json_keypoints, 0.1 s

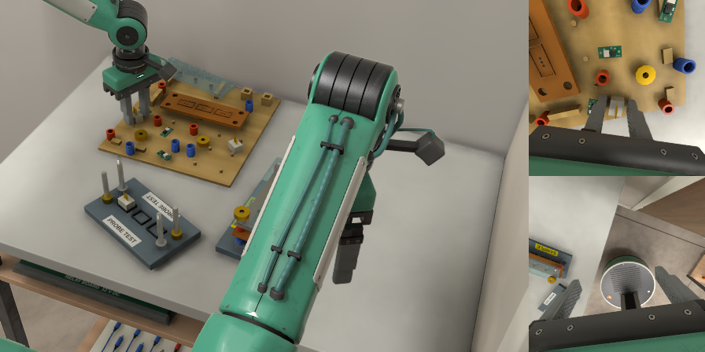R 578 11 301, 0 0 -100, 0 -100 0, 110. L 342 622 26, 0 0 -100, -80 -60 0, 30. Base. Camera 384 -530 917, 14 72 -68, 99 -15 5
{"right": {"points": [578.2, 11.0, 420.8, 578.0, 75.7, 300.7, 578.0, -54.3, 301.0]}, "left": {"points": [342.6, 622.6, 146.2, 321.9, 607.4, 26.3, 362.1, 637.6, 26.1]}, "base": [0.0, 0.0, 0.000]}

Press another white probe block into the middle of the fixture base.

{"right": {"points": [578.1, 10.8, 420.7, 577.9, 75.6, 300.6, 577.9, -54.4, 300.9]}, "left": {"points": [342.6, 622.9, 146.5, 333.8, 616.6, 26.6, 349.8, 628.6, 26.5]}, "base": [-0.1, 0.0, 0.000]}
